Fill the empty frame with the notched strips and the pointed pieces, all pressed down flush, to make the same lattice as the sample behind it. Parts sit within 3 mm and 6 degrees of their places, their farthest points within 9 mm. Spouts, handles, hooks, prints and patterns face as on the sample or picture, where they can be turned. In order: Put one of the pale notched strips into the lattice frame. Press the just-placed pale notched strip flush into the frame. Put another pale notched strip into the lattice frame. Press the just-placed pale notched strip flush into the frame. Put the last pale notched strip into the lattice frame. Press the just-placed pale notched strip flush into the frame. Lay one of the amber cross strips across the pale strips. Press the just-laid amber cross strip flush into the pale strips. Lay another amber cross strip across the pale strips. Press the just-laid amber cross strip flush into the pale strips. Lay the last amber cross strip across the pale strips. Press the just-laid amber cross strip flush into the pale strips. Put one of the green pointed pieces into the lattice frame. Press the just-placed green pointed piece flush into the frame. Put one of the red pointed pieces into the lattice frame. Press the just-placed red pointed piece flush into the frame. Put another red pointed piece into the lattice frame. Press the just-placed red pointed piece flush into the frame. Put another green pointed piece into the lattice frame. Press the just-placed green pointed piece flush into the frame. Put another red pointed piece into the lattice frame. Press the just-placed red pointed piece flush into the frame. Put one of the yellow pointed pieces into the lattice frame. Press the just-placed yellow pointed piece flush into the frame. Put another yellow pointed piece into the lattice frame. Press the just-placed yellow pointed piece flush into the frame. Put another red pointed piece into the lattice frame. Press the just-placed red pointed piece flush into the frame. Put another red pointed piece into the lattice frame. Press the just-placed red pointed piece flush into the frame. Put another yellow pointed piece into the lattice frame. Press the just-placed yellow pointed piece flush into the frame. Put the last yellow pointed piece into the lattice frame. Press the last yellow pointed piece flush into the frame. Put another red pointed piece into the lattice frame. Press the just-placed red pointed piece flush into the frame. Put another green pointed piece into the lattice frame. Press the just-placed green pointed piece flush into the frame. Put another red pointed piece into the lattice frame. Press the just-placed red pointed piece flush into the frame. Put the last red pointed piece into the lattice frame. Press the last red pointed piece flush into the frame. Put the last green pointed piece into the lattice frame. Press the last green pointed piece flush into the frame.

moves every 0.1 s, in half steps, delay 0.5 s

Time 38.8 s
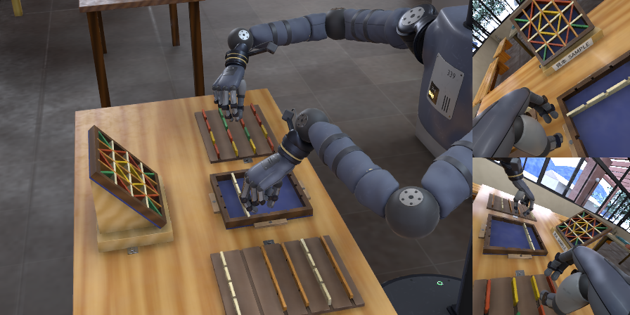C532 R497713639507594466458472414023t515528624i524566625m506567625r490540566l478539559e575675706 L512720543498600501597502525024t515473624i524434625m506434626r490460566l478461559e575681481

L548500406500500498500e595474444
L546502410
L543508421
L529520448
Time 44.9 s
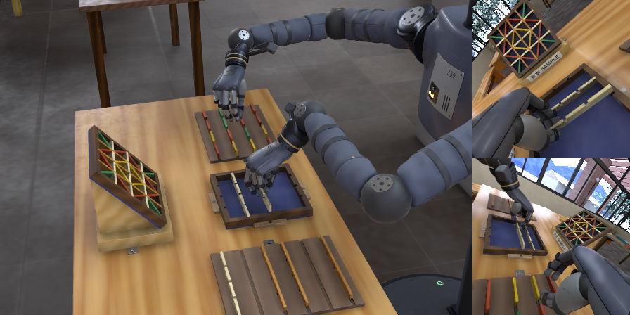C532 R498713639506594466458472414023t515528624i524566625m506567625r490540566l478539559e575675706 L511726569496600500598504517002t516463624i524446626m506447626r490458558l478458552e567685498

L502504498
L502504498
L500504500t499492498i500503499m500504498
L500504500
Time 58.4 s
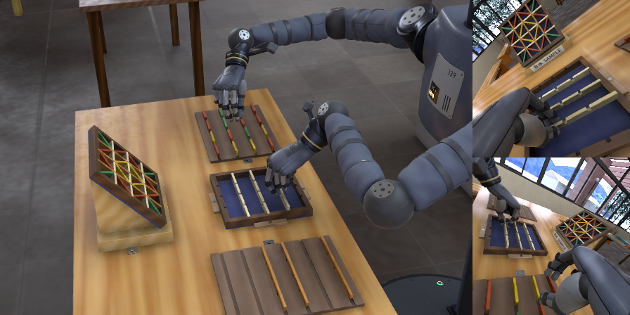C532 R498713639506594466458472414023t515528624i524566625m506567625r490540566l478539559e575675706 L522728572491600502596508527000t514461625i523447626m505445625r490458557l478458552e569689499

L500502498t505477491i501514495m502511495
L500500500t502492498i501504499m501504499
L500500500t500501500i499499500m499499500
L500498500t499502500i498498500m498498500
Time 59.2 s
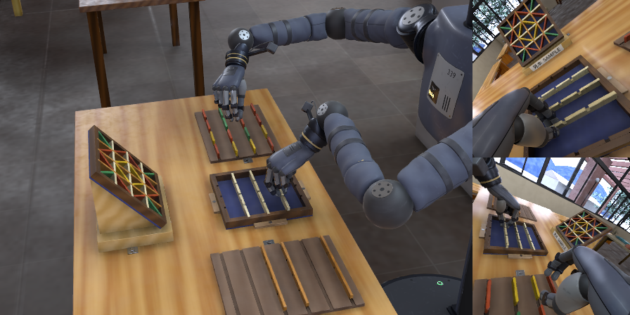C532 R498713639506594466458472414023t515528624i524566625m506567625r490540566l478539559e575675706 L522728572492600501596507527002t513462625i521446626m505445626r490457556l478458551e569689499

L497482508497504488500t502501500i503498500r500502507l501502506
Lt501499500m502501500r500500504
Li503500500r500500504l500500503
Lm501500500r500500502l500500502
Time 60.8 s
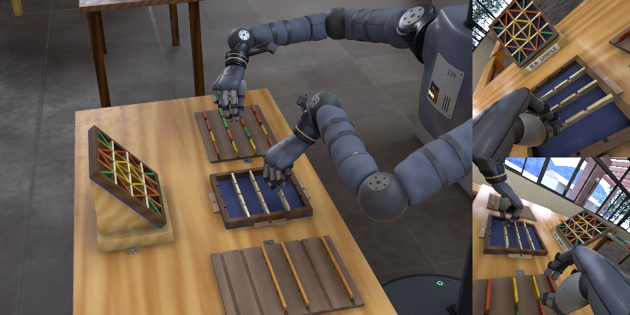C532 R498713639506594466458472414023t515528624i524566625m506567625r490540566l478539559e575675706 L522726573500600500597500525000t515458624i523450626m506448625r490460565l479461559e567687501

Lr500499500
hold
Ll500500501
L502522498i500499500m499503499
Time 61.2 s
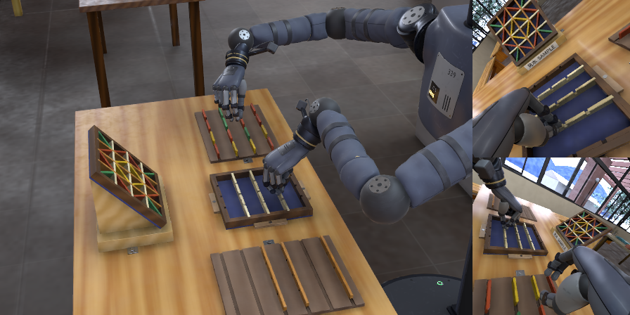C532 R498713639506594466458472414023t515528624i524566625m506567625r490540566l478539559e575675706 L521728573499600500597501525000t514457624i523452625m506449625r490460562l479461556e567688501

L502512498500500498500t501498499i501496501m500499500r500501501
L500500498500500500500t501508500i501490501m500491501r500501503l500500502
L500484498t501515500i502485500m500485501r500501503
L501470494t500516500i500487500m500487500
L503462466t500510500i500489500r499500502l500500501
L504466434i499496500e517478437
L504480410r500500501l500501501e531480420
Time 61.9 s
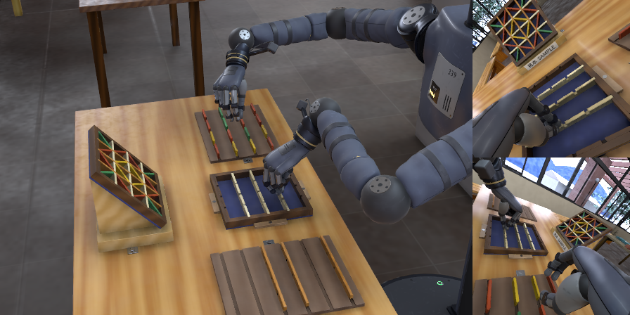C532 R498713639506594466458472414023t515528624i524566625m506567625r490540566l478539559e575675706 L522728573499600500597501525000t514457624i523450626m506448625r491459562l479460556e567688501

L505492400e544486413
L507498396e554488414
L507500396e561488417
L505500396e567488422
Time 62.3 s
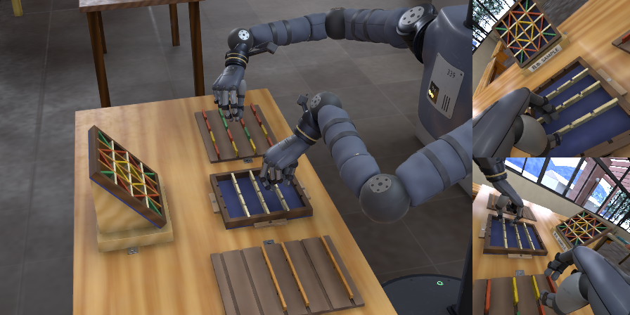C532 R498713639506594466458472414023t515528624i524566625m506567625r490540566l478539559e575675706 L522723570499600500597501525022t515472624i524435626m506434625r490460565l478460558e568686498

L505500396500500498500e569482428
L505498398e570478434
L505498398
L507500396
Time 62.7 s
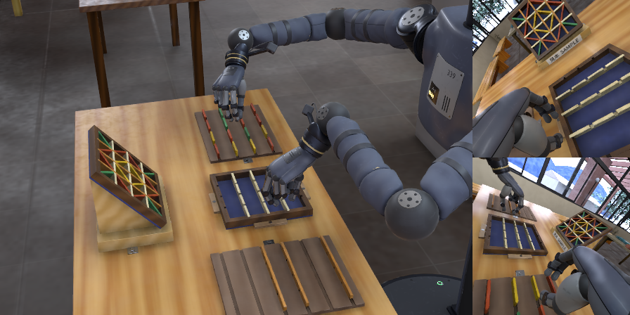C532 R497713639507594466458472414023t515528624i524566625m506567625r490540566l478539559e575675706 L523720548499600500597501525024t515473624i523434626m507434625r490460566l478461559e577682479

L507500396
L504504402500502500500
L503508414
L503520444
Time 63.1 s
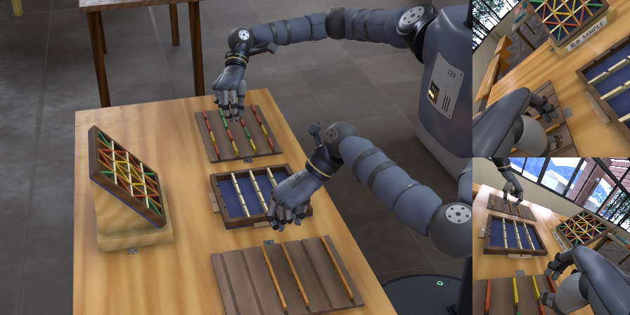C532 R498713639506594466458472414023t515528624i524566625m506567625r490540566l478539559e575675706 L524720523500600500597500525024t515473624i523434626m507434625r490460566l478461559e596678460

L502526476
L501518494
hold
L500500500
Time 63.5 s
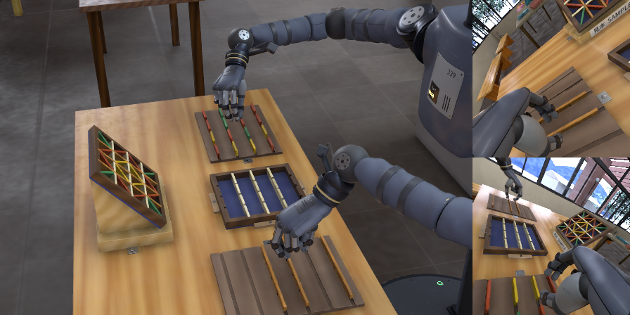C532 R498713639506594466458472414023t515528624i524566625m506567625r490540566l478539559e575675706 L525720503500600500597500524024t515473624i523434626m507434625r490460566l478461559e609674453

hold
L500502500t500496500i500505499m500504500
L500516502i500506499
L500530504498498498500t500496500i500506500m500505500e492504503
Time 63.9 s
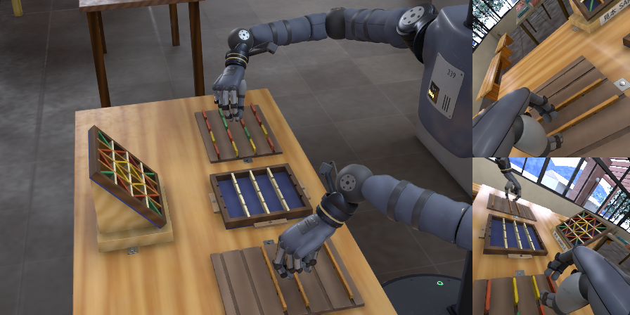C532 R498713639507594466458472414023t515528624i524566625m506567625r490540566l478539559e575675706 L526724495500600500597500524024t515473624i523434626m507434625r490460566l478461559e614674451

L500530502t500496500i500504500m500505500
L498522500500500500500i500504500m500505500
L500514500t500497500i500505500m500505500
Lt500496500i500504500m500505500
Li500505500m500505500
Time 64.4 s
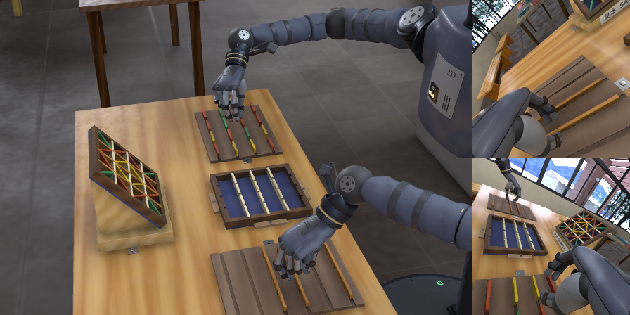C532 R498713639506594466458472414023t515528624i524566625m506567625r490540566l478539559e575675706 L526726495500600500597500524019t515471624i524438625m507436625r490460566l478461559e614675451

Lt500496500i500506500m500505500
Lm500501500
Lt500496499i500501499m500502499r500500499
Lt500492497i499501498m499503498r500500497l501500497
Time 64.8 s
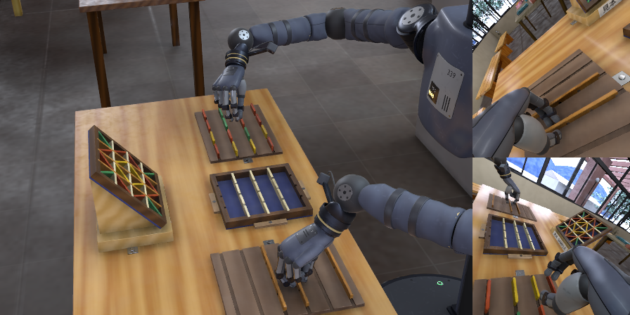C532 R498713639506594466458472414023t515528624i524566625m506567625r490540566l478539559e575675706 L525730495500600500597500524009t515467624i524444626m507443625r490460566l478461559e613676451

hold
L502502500t501491498i499505498m499505498r500500497
L502488500t501492498r500500497l500500498
L502470502500502500500
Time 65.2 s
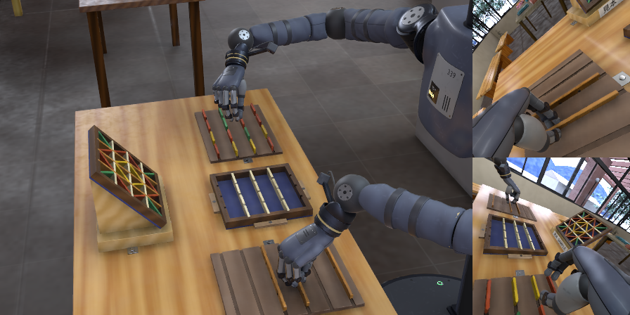C532 R498713639506594466458472414023t515528624i524566625m506567625r490540566l478539559e575675706 L525730495500600500597500525003t515465625i524448626m507446626r490460566l478461559e613676451

L499450508500512500500r500500497l500499498
L494440518500522500500
L488454541500530500500
L483474563502534502500r500499498l500499498
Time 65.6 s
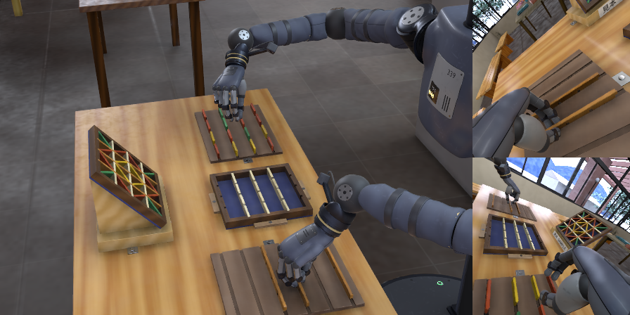C532 R498713639506594466458472414023t515528624i524566625m506567625r490540566l478539559e575675706 L525731495500600500597500524002t515463624i524446625m506446625r490460563l479461556e613676451

L482488573502536502500
L482496573502536500500
L482500573502536500500m500505498r499499499e456504522
L482500573500534502500e454502524
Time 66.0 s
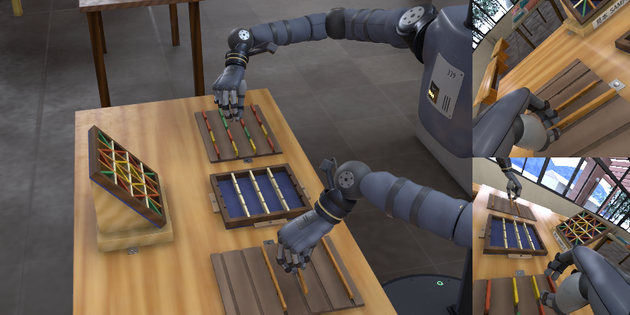C532 R498713639506594466458472414023t515528624i524566625m506567625r490540566l478539559e575675706 L525721497500600500599500516002t515463624i524447625m506446626r490460560l479460554e613673451

L479498575500534502500
L481498575502536500500
L482498573502536500500
L482498573502534502500
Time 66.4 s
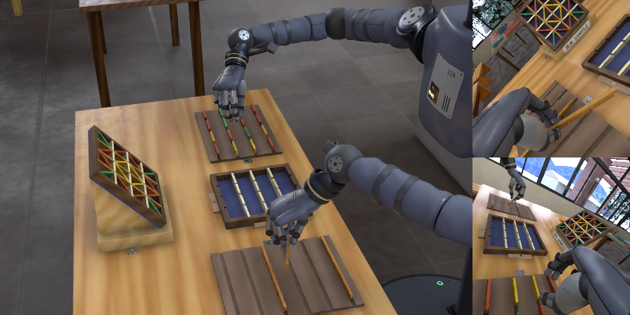C532 R498713639506594467458472414023t515528624i524566625m506567625r490540566l478539559e575675706 L520717514500600501599501485002t515463624i524447625m506446626r491459558l478459552e602674455

L481498575502534502500
L481498575502534502500
L480498573502536502500
L480498573500536500500e454498548
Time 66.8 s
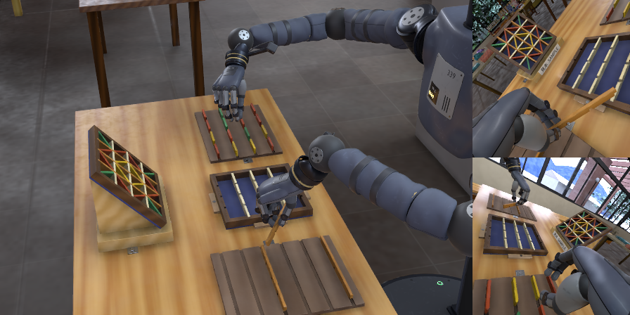C532 R498713639506594467458472414023t515528624i524566625m506567625r490540566l478539559e575675706 L517717529499600501593501462002t515463624i524447625m506446626r490459558l478459552e594675460

L482498573500534500500e453496552
L481500575502534502500e457500555
L481498575502534502500
L482498573502534502500
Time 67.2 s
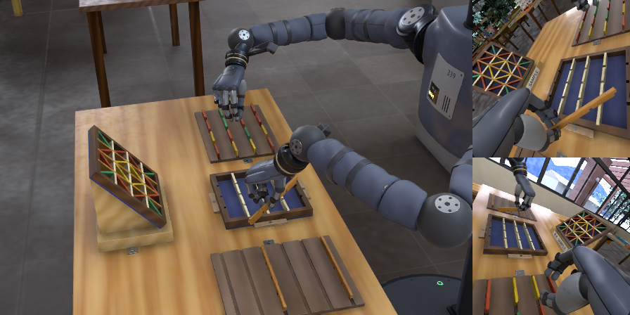C532 R498713639506594467458472414023t515528624i524566625m506567625r490540566l478539559e575675706 L512717546499600502579502439002t515463624i524447625m506446626r490459558l478459552e584676469

L482500573502536502500
L482502571500536500500
L483512563500534500500
L485524553502530502500
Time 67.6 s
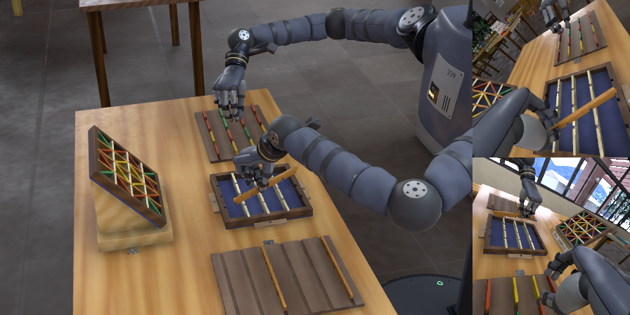C532 R498713639506594467458472414023t515528624i524566625m506567625r490540566l478539559e575675706 L508717562499600503560503420002t515463624i524447625m506446626r490459558l478459552e574676481

L493534530502518502500
L499532508
L500520498
hold
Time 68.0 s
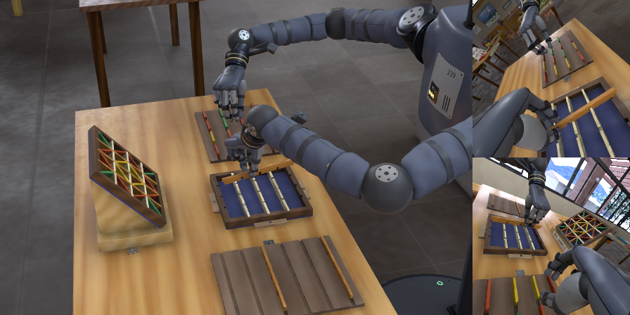C532 R498713639506594467458472414023t515528624i524566625m506567625r490540566l478539559e575675706 L503717580500600504533504406002t515463624i524447625m506446626r490459558l478459552e563677501

hold
hold
L498506502496500504500
L495510506493498507500
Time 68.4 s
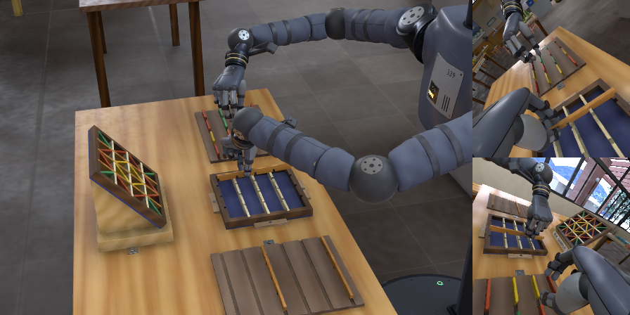C532 R498713639506594466458472414023t515528624i524566625m506567625r490540566l478539559e575675706 L502724586499600505522505403002t515463624i524447625m506446626r490459558l478459552e563681506

L497508506
L500508502
L502512500
L502512500500500502500
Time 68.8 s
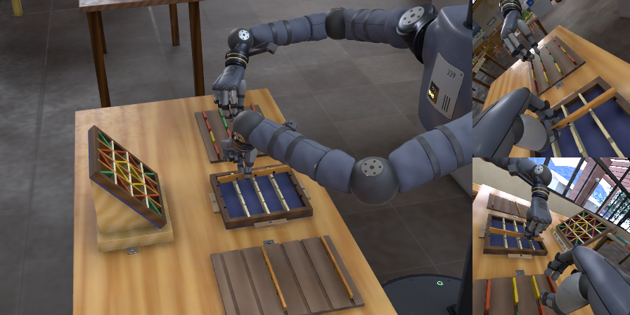C532 R498713639506594466458472414023t515528624i524566625m506567625r490540566l478539559e575675706 L502724586499600504522504403002t515463624i524447625m506446626r490459558l478459552e563681506

L500508500
L500502498500500500500
hold
hold
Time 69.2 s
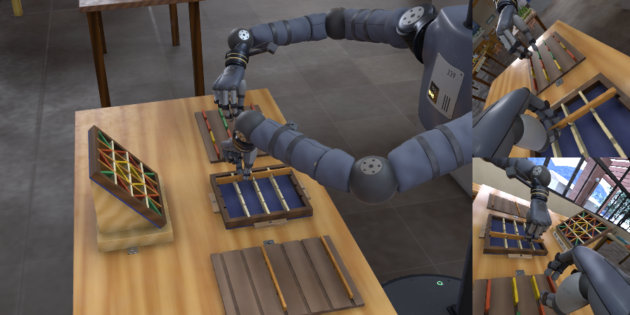C532 R498713639506594466458472414023t515528624i524566625m506567625r490540566l478539559e575675706 L501726586496600502523502403002t515463624i524447625m506446626r490459558l478459552e563681507

L500502496516502503500e510514481
L503504492530502505500
L501506490530500505500
L501504492524500504500
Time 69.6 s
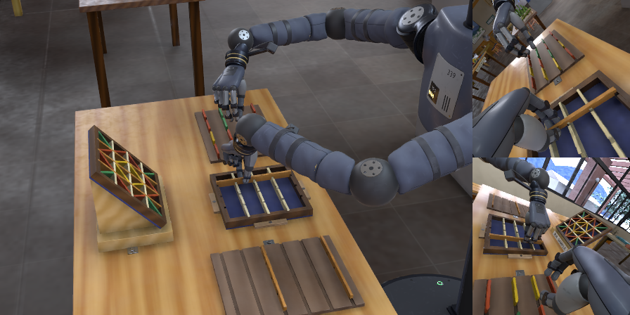C532 R498713639506594466458472414023t515528624i524566625m506567625r490540566l478539559e575675706 L501728586495600501523503403002t515464624i524447625m506446626r490459558l478459552e563682507

L503504492514500503500
L503506492
L501506490
L503506490498500498500t502493498i498506498m500507496r500499500
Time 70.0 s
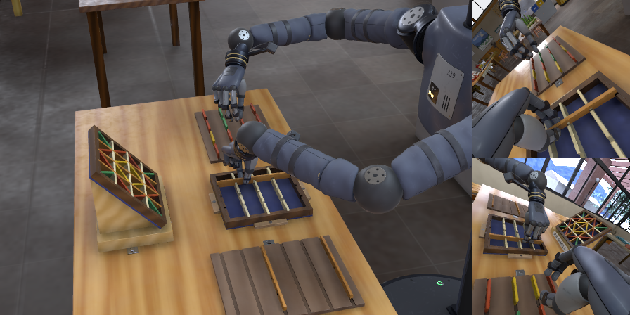C532 R498713639507594466458472414023t515528624i524566625m506567625r490540566l478539559e575675706 L501728586494599512522514403002t515463624i524447625m506446626r490459558l478459552e565685503

L501508494484500497500
L500508502470500493500
L499508506464500493500
L497508508466500493500t501494499i498507498m499506498
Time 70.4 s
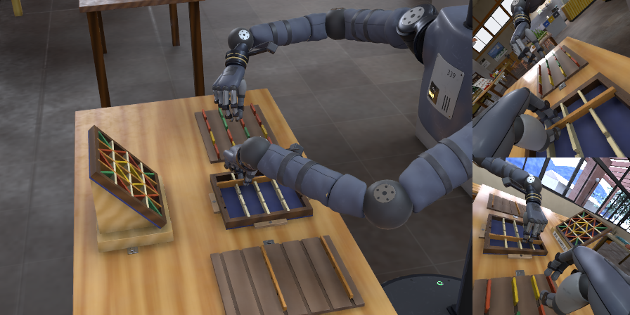C532 R498713639506594466458472414023t515528624i524566625m506567625r490540566l478539559e575675706 L501729585491597524521525406002t515463624i525446626m506446626r490459558l478459552e569690500

L498506504480500496500
L500504500
L500504498498498500500
hold
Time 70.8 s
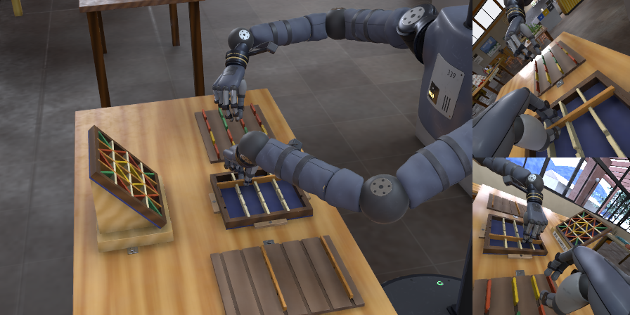C532 R498713639506594466458472414023t515528624i524566625m506567625r490540566l478539559e575675706 L501729585494599511522512403002t516462624i524446626m507446625r490458558l478459552e565684504

hold
L500502498t501494498i499503499m499504498
Lt500498499i500501499m500501499
L500500496t500501500i500499500m500499500
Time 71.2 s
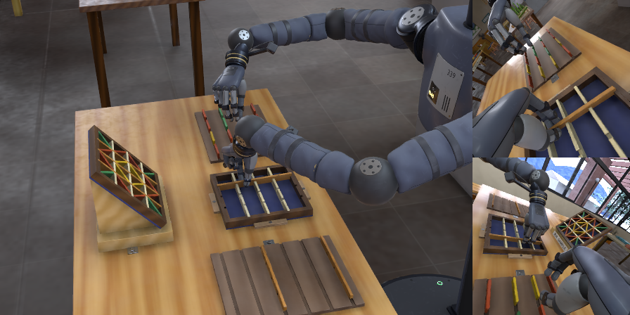C532 R498713639506594466458472414023t515528624i524566625m506567625r490540566l478539559e575675706 L501730586496600499522500402002t516464625i523447626m507447626r490458558l478459552e563682507

Lt500502500i500498500m500498500
L500494498t500504500i500497500m500497500
L500490500t500505500i500496500m500496500
L500482500t500502500i500492500m500494499r500502503l500502502
L506478503i500495500m500496500r500503504l501502503
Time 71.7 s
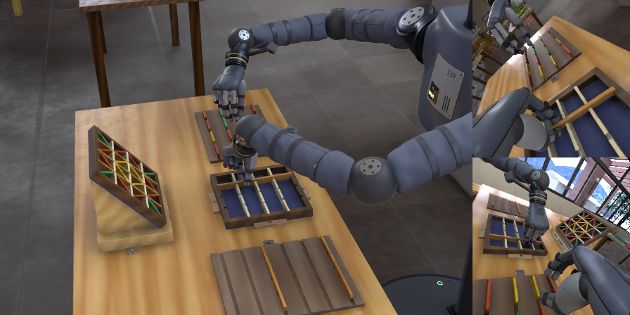C532 R498713639506594466458472414023t515528624i524566625m506567625r490540566l478539559e575675706 L501730586496600499522500403003t515464625i524447626m507446626r490458558l478459552e563681507

L538484507500498496500t500499500i500498500m499498500r500501507l501502503e504490478
L567492510501496492500r500500505l501500505
L552498506503496494500
L518500502r500500502
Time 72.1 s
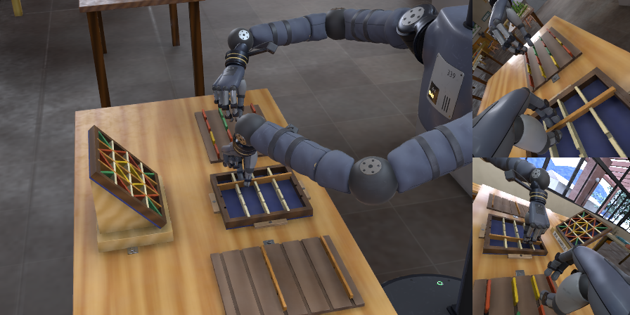C532 R498713639506594466458472414023t515528624i524566625m506567625r490540566l478539559e575675706 L501728585496600498523499403011t515468625i524442626m507442626r490458558l478459552e563681507

L502500500500500498500
Lt500499500l500500501
Lt500494500i500506500m500505500
L500498502i500507500m500506500
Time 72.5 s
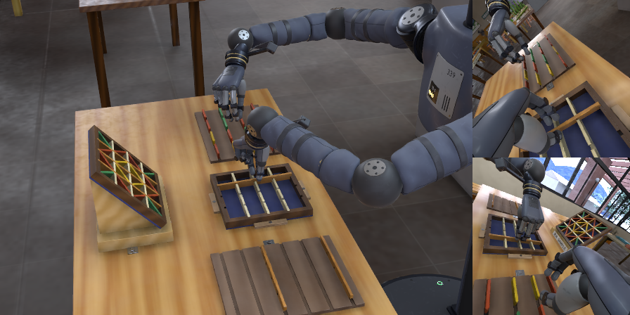C532 R498713639506594466458472414023t515528624i524566625m506567625r490540566l478539559e575675706 L511725587499600499525499403014t515468625i524439626m506439626r490460565l479461558e564680501

L498500502t500494499i500507499m500506499
L498502502t500494499i500506499m500506499
L500508502t500498499i500502499m500501499
L502518500t500493498i499504499m500503499r500500499l500500499
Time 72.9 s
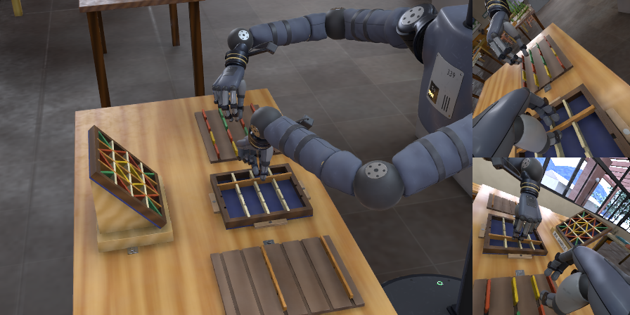C532 R497713639507594466458472414023t515528624i524566625m506567625r490540566l478539559e575675706 L511725587500600499525499403013t515467625i524439626m506439626r490460566l479461559e564680501

L502524500t501484494i498508497m499507497r500500497l500500497
L500524498t502481492i498510496m499509496
L500526498t502488495i498506497m500505497r500500497
L498522498t501495498i499503499m500502499r500500497l501499498
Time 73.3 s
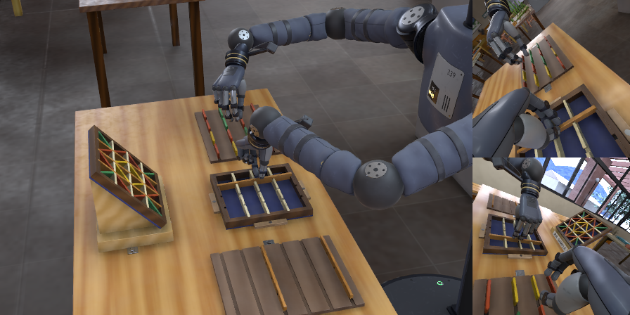C532 R497713639506594466458472414023t515528624i524566625m506567625r490540566l478539559e575675706 L511726587500600499525499403000t515459624i524448625m506447625r490460566l479461560e564680502

Lt501497499i499502499m500501499r500499498
L500522498
hold
L500520498t501498500i499502500m500501500r500500501l500500501
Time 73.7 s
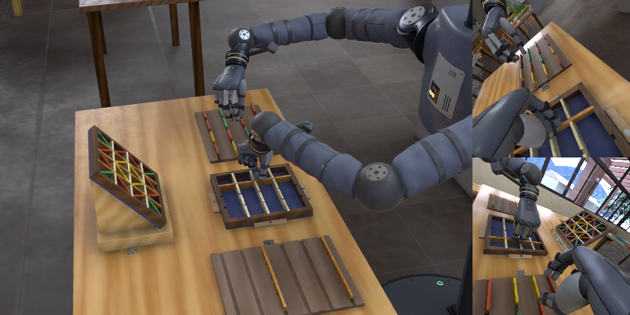C532 R498712639506594467458472414023t515528624i524566625m506567625r490540566l478539559e575675706 L511728587500600500525500403000t515456623i524450625m505448624r490460563l478461557e564682502

L500510498t500499500i500501500r500500501l500500501
L498500500t500501500i500499500m500499500r500501500l500501500
L498486500500498500500t500503500i500498500m500498500r500500499l500500499
L500472496502494500500t500504500i500496500m500496500
L502462476502482500500t500512501i501488501m500489501r500500502l500500502
L502464454500472500500t500512501i500487500m500489500l500500502e512474449
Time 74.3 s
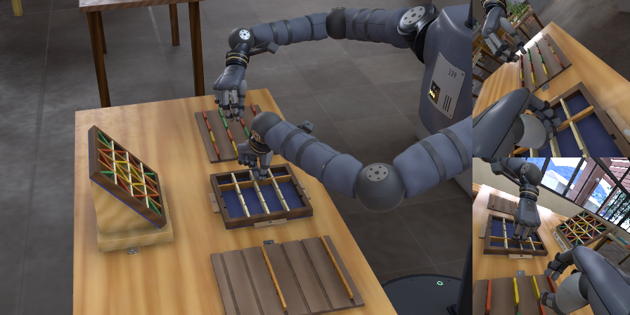C532 R498712639506594467458472414023t515528624i524566625m506567625r490540566l478539559e575675706 L511728588500600500525500403000t515456623i524448625m506448624r490459561l479460555e564682502

L502478434500466500500t500510501m500491501
L503492424500464500500t500506501r500500502l500500502
L503498420500464500500i500499500r500500502
L501498422500464500500r500500502
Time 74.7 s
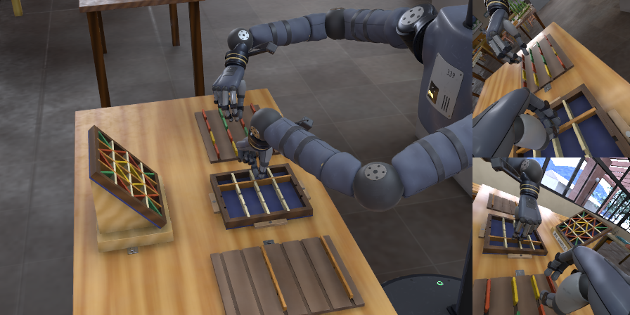C532 R497713639507594466458472414023t515528624i524566625m506567625r490540566l478539559e575675706 L511726587500600500527500404000t515459623i524446625m506445624r490460561l478460555e564681502

L503498422498464500500m501500500
L503500420498464500500l501501501
L503500420500464500500e538492451
L503500420500464498500e538490455
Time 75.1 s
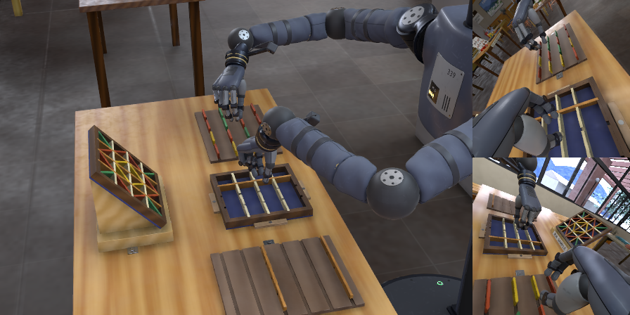C532 R498713639506594466458472414023t515528624i524566625m506567625r490540566l478539559e575675706 L512720574500600500549500413022t515471624i524434625m506434625r490460564l478460557e569677488

L503500422500464498500e538492459
L503500422500464500500
L503498420498464500500
L501498420498464500500
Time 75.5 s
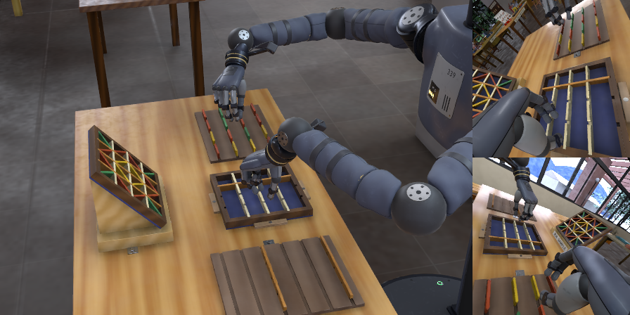C532 R498713639506594466458472414023t515528624i524566625m506567625r490540566l478539559e575675706 L512720556500600500572500430024t515473625i524434625m506434625r490460565l478460559e578677476

L503500422500464500500
L503500422500464500500
L503500420498464500500
L503500420498466500500
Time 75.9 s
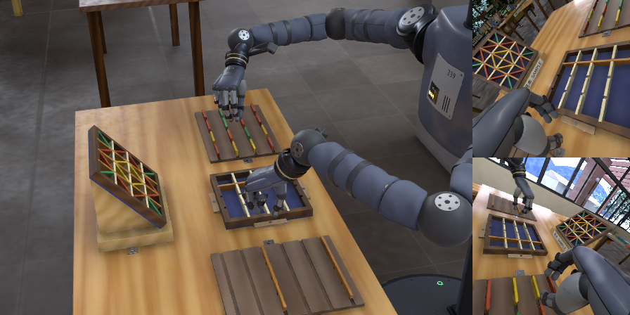C532 R498713639507594466458472414023t515528624i524566625m506567625r490540566l478539559e575675706 L513720539500600500588500453024t515473625i524434625m507434625r490460566l479461559e587675466

L503500422500464500500e530488480
L501498422500464500500
L501502424500466500500
L502510432498470500500
